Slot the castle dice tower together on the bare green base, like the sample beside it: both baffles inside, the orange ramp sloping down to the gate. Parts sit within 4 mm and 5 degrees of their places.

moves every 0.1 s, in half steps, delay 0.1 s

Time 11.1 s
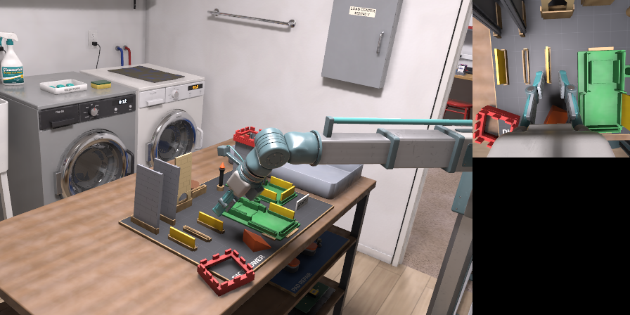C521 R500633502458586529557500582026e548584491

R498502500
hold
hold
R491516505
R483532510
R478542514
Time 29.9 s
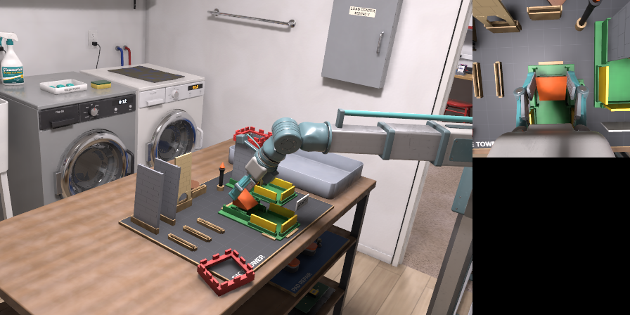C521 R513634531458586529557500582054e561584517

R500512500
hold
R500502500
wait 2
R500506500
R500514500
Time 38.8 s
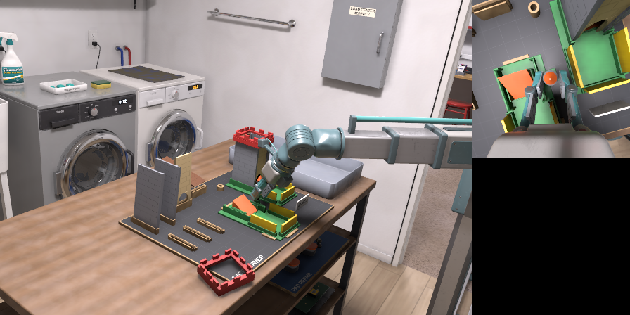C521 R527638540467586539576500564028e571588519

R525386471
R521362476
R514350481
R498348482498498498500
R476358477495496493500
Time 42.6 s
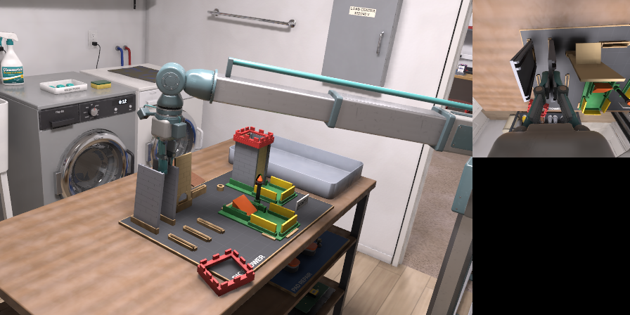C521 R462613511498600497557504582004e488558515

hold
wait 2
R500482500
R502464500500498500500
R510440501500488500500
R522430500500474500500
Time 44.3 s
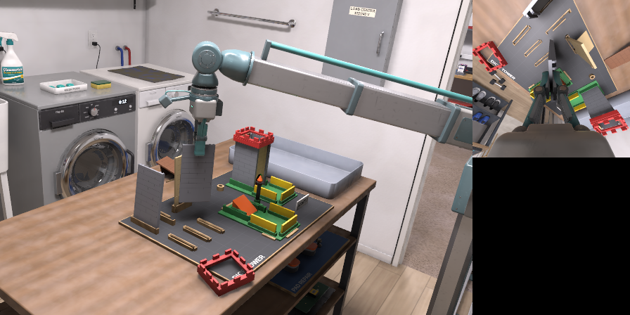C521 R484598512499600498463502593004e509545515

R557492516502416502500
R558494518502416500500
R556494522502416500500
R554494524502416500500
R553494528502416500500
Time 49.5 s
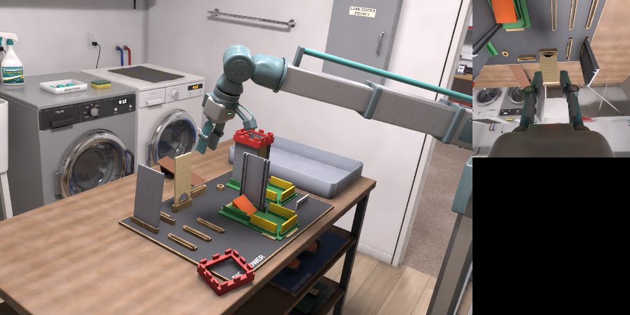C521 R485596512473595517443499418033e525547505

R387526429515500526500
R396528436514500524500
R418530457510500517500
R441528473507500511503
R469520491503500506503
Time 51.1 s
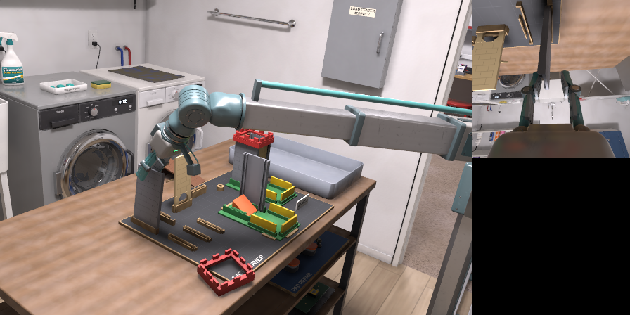C521 R454611499454584528443496418036e505565487

hold
R500500500500500500464
R500500500
hold
hold
hold
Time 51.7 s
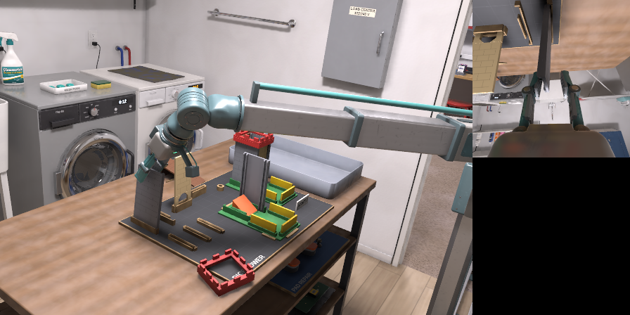C521 R454612499454584528443496418031e504566488

hold
hold
hold
hold
hold
R500482500
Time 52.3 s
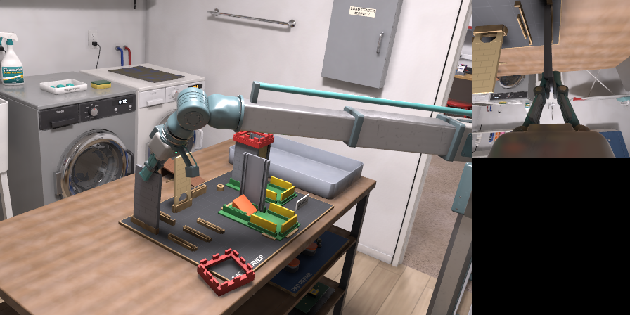C521 R454612499454584528443496418004e504566488

R504462502
R517438508
R538428516
R577442531502500498500
R614462543
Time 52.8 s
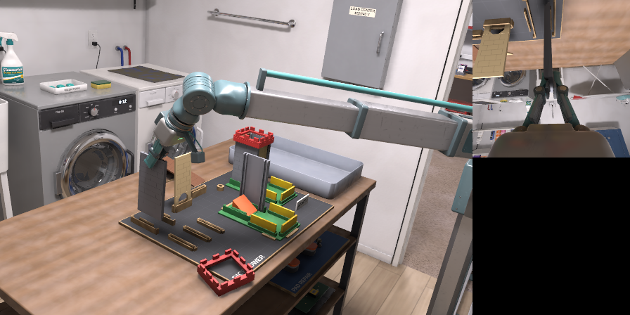C521 R457602500454584528443496418004e507558489

R641482554
R651490557502500498500
R651494557
R649494556504500496500
R645498554
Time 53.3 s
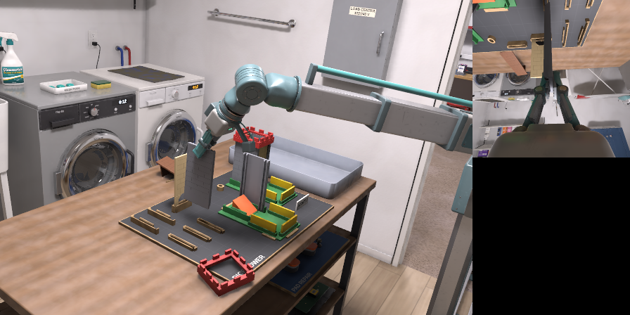C521 R487598512455584529443498418004e534554498

R633502551
R604514540
R570522526
R535520514
R513512505
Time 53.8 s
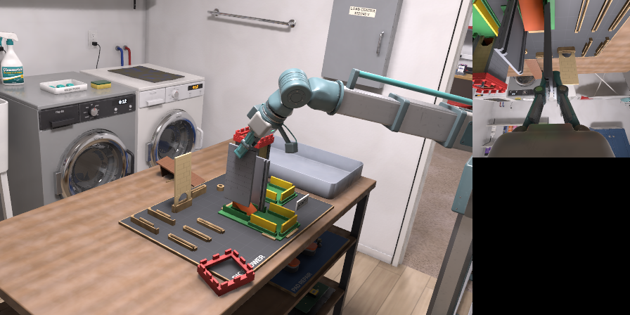C521 R511601521455584530443500418004e560556507

hold
hold
hold
R500508500
R502518502
R502526502
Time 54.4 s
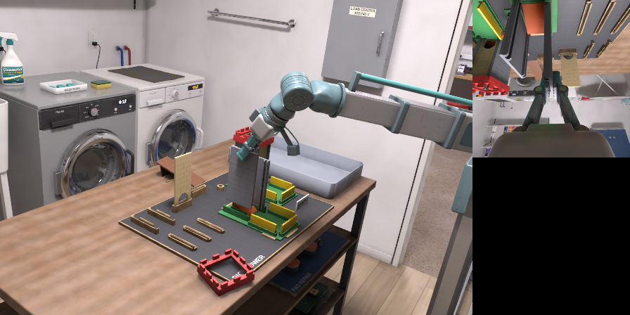C521 R512602521456584530443500418004e561558507

R502528502
R500526500
R500526500
R500526500
R500526500
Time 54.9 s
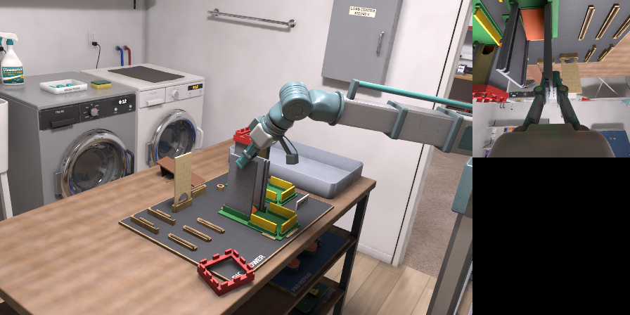C521 R512608521456584530443500418004e562562508

R500518500
R500508500502500498500
hold
hold
hold
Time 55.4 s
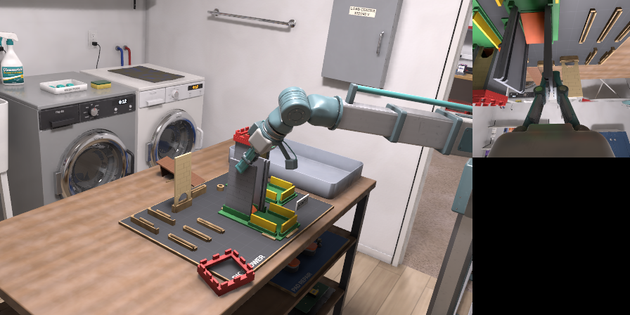C521 R512611521456584531443500418004e562565507

R500502500500500500515
hold
R500502500
hold
hold
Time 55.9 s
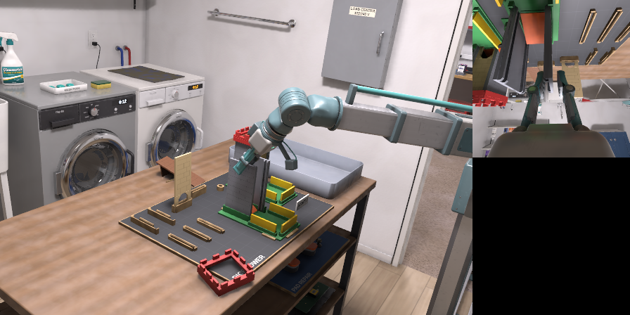C521 R512611521456584531443500418021e562566508

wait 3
R511480493
R522458486498500500500
R528432479490508501500
R522422478479516504503
R495440491465530506500
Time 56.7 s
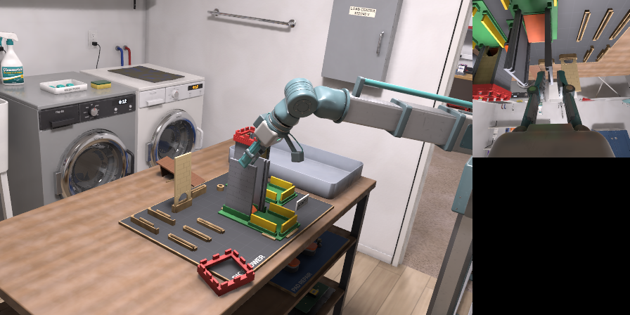C521 R515603519456585529441497419021e564560506

R467468506451542507504
R445492520441550504500
R437502525439554501500
R435504525440556499500
R435504525440556497504
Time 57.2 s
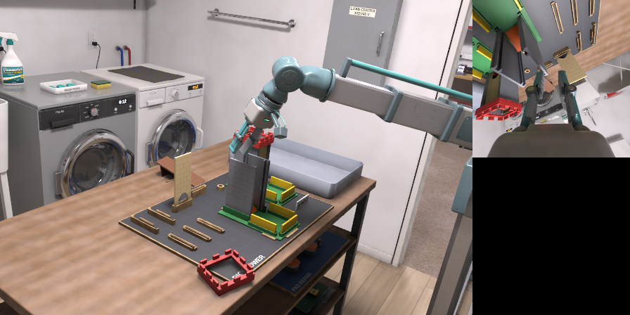C521 R507598521460591510419470449025e556551516

R435506525440556494500
R435506527441556490500
R435504527441556488500
R435504525441556484504
R435504527444556480500
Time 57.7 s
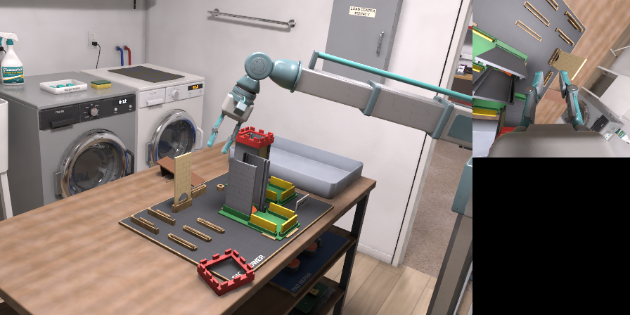C521 R493599526465592484406465503030e539551533

R435504525444556478500
R437506523446552474500
R439510522450548474500
R448516512460538478500
R459522504472528483503
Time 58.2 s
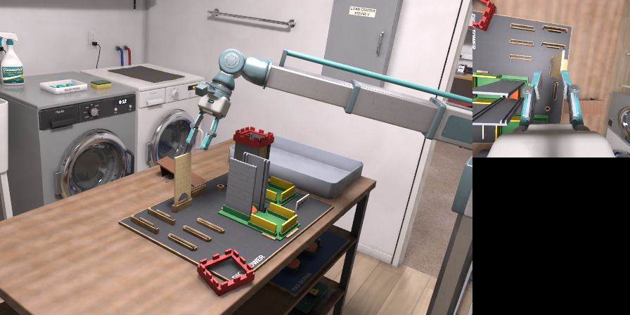C521 R479600531470587461413492549033e523554550

R476518497
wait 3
R500500500500500500500
hold
hold
R495516491
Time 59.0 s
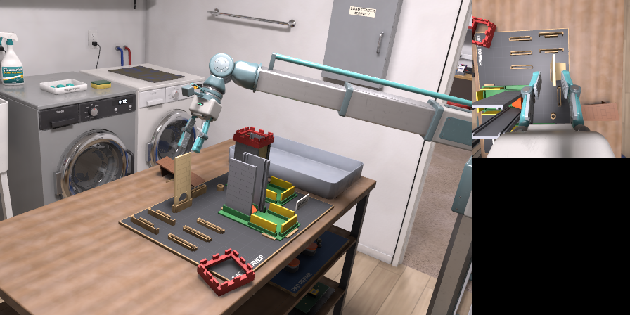C521 R475603531471585456418502557036e516558554

R490530485
R484540478
R486538480
R489526487
hold
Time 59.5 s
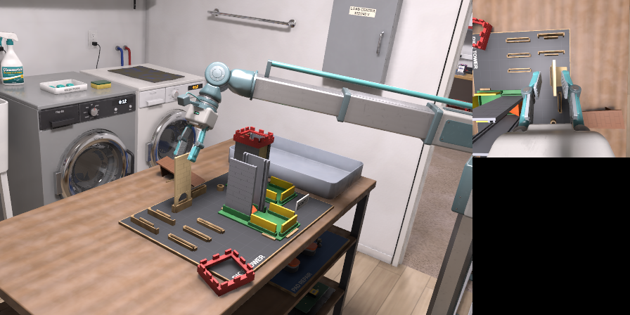C521 R473609528471585456418502557036e514563551

hold
R500500500500500498464
hold
hold
hold
hold
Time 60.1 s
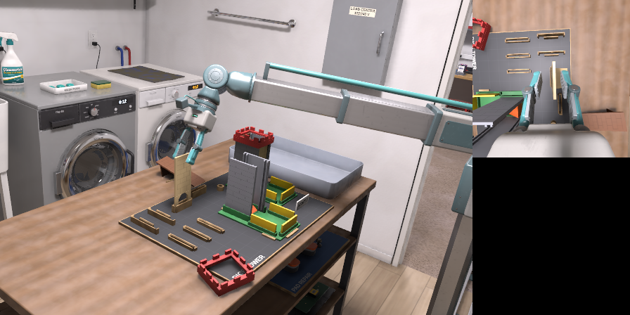C521 R473610528472585456418502557030e513564550

hold
hold
hold
hold
hold
R500482500
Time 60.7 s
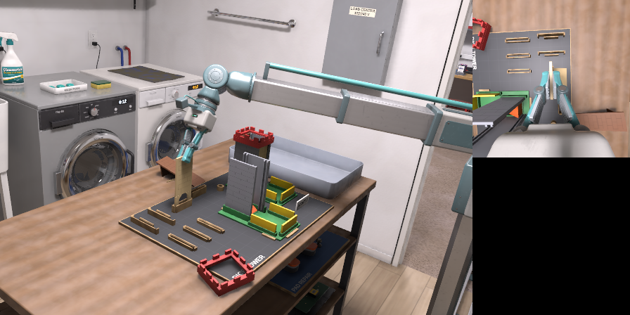C521 R473610528472585456418502557004e513564550

R500464500
R500442500
R500428500
R500404502
R500380502
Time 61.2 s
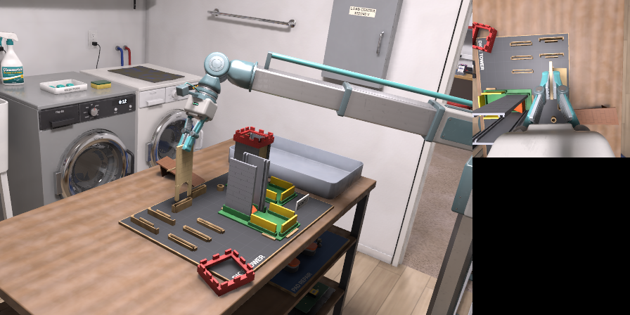C521 R472600528472585456418502557004e513557550

R502360500
R508354499
R539368496
R575392494500500502500
R614428490
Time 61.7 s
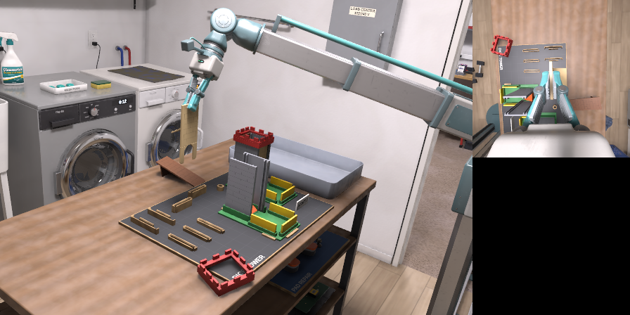C521 R476572528472585456418502557004e514531550

R638460487
R650482486
R652488486502500500500
R646492488
R634496488
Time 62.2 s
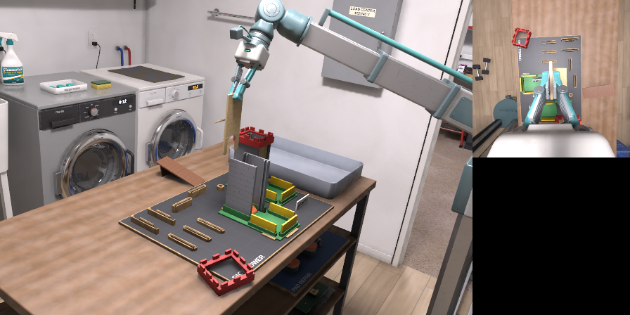C521 R506564525471585457418501557004e543524548

R604510491500500500500
R569520493
R535518496
hold
R502504500
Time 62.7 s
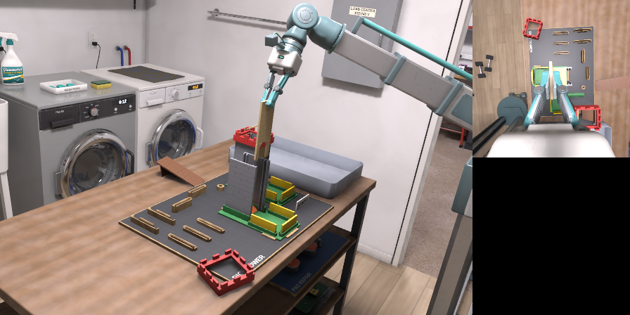C521 R524566523470585457418500557004e564526546

hold
hold
hold
R500506500
R500512500
R500512500
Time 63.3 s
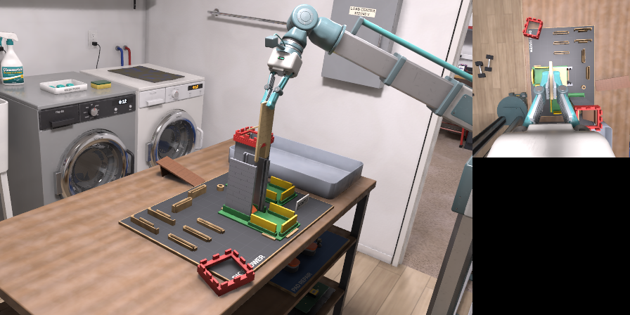C521 R524567524470585457418501557004e564527546

hold
hold
hold
R500508500
R500514500
R500520500
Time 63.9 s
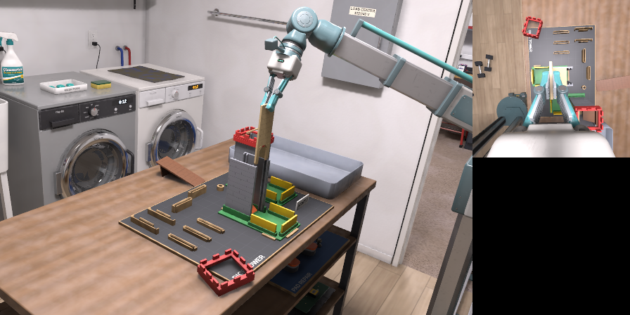C521 R524568523470585457418501557004e564528546

R500520502
R500514502
hold
hold
hold
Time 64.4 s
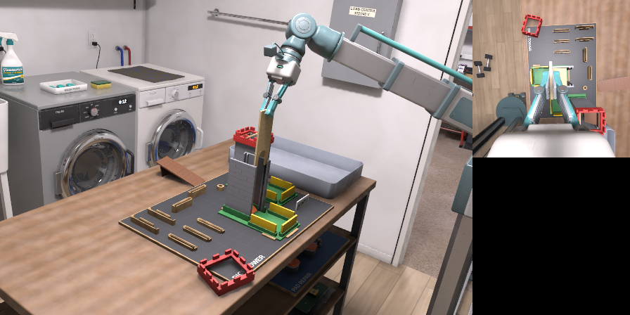C521 R524572524471585457418501557004e564531546

R500520500
R500544500
R500566500
R500576500
R500582500
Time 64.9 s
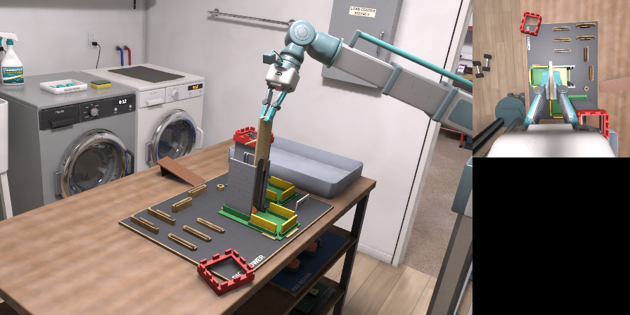C521 R524578524471585457418501557004e564537546

R502588500
R500590500
R502590500
R500584500
R500576500
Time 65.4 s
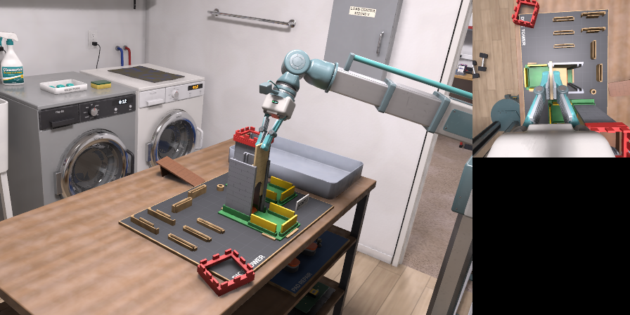C521 R524597524471585457418501557004e565553546

R500558500
R500542500
R500524500
hold
hold
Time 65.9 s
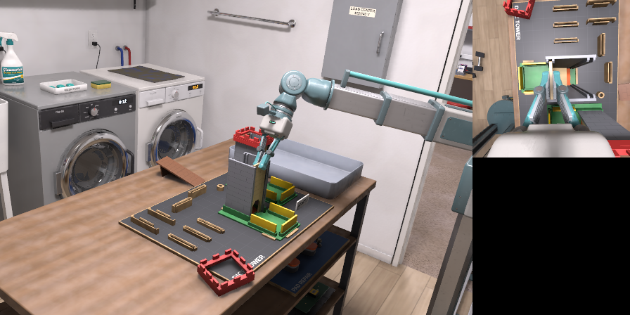C521 R524609524470585457418500557004e565563546

hold
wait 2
R500502500
R500502500500500500515
hold
hold
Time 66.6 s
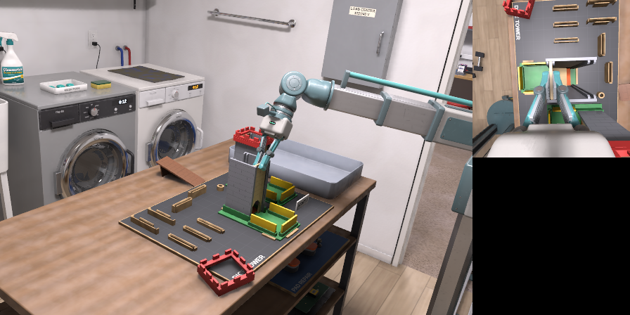C521 R524609524470585457418500557004e565563546

R500500500
hold
hold
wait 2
R507480511
R514458522
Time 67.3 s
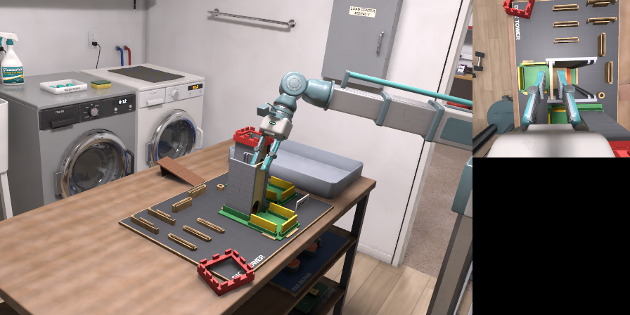C521 R524609524470585457418500557021e565563546

R514424534504496502500
R507406543508490505510
R478420558521472512500
R448454571532456518518
R425492576542444523500
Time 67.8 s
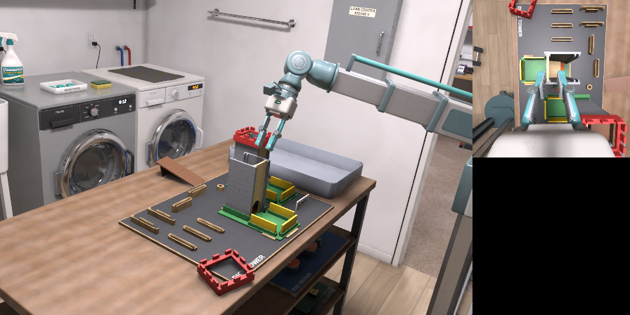C521 R525595531470586459415495552021e566551551

R415516575544438521526
R414528573546436519500
R412532573546434517534
R412532573544434517500
R412532573545434515535
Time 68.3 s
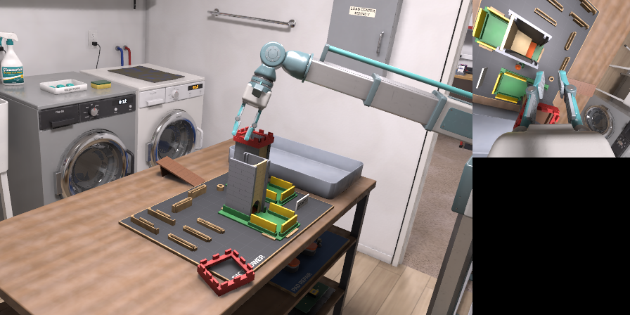C521 R507596547472593475404472504029e548548557

R413534575545434511500
R414532573546434507517
R412532573546432505500
R412532573546432503511
R412536573544432501500
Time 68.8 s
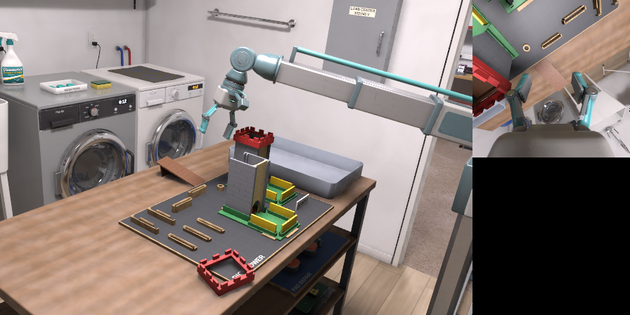C521 R488603563473596492418473449072e528553563

R414540571542434499509
R418564566539440496500
R427590558533448496500
R447612541523466496500
R469618523
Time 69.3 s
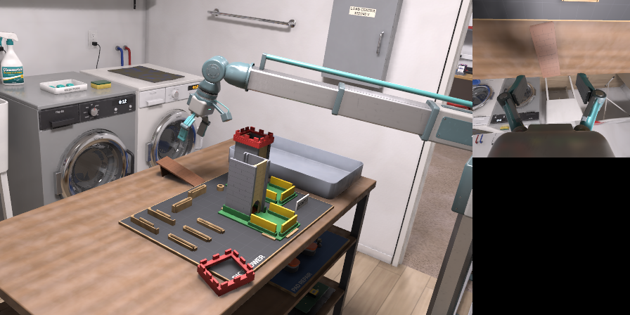C521 R470615578474596509452495412086e510563568

R487600509
R494576503
R498544502500500500500
hold
hold
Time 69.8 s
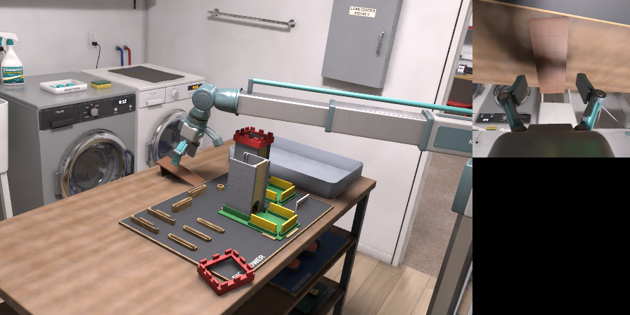C521 R466635581474596512459500409086e505580570

R500500500
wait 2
R494518501
R489534505500498500500
R487546507
R487542507
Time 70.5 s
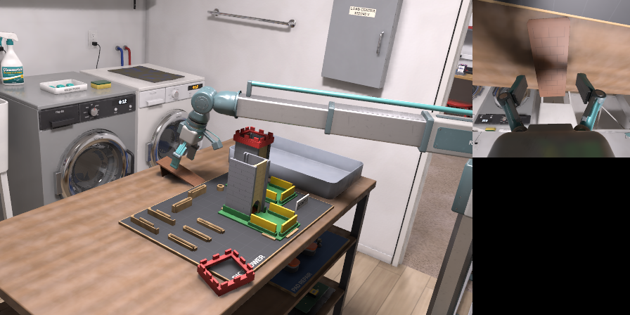C521 R465638581474596512459500409086e505583570

R492526503
hold
R500504500
R500502500500500500460
R500500500500500500460
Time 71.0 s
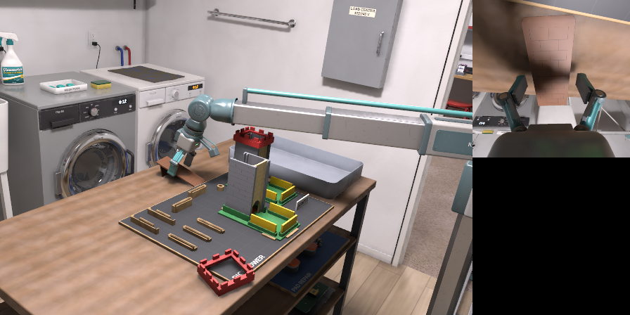C521 R463643582474596511459500409086e503588571

R500500500500500500460
R500500500500500500460
R500500500500500500460
R500500500500500500490
R500500500500500500490
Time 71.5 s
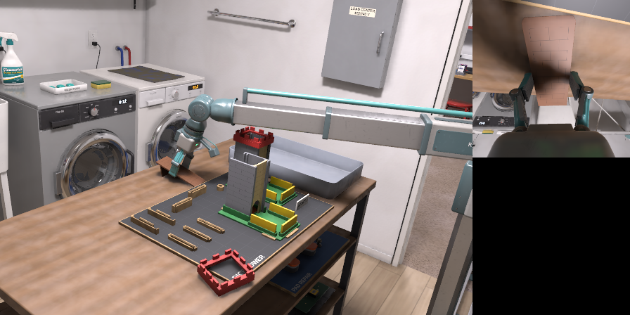C521 R463643582474596511460500409063e503588571

R500500500500500500490
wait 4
R500484500
R500464500
R500438500
R503420494502500502500
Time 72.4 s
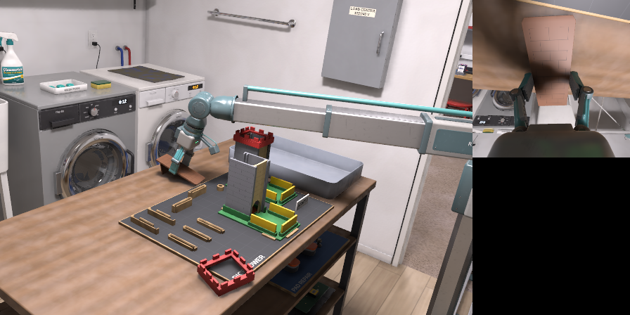C521 R463640582474596511459500409063e503586571

R505400476509502513500
R509392451519506526500
R515400419529510543500
R519418395538512556500
R523432384541512565500
